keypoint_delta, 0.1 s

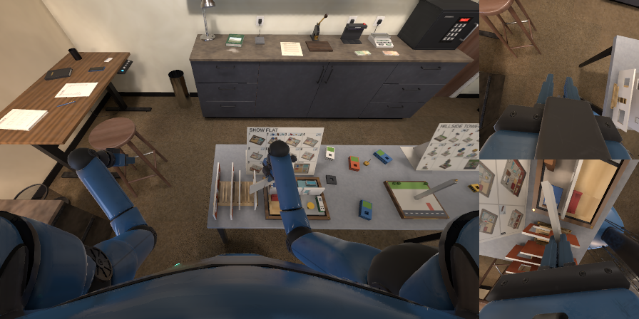R 146 744 395, 0 100 0, 45 1 -89, 7. L -501 650 434, 0 84 54, 100 0 -1, 24. Base. Head 0 56. Camera 951, 0 83 56, 100 0 0

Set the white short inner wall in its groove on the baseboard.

R515500498507500495495500506 L500500500 B500500500
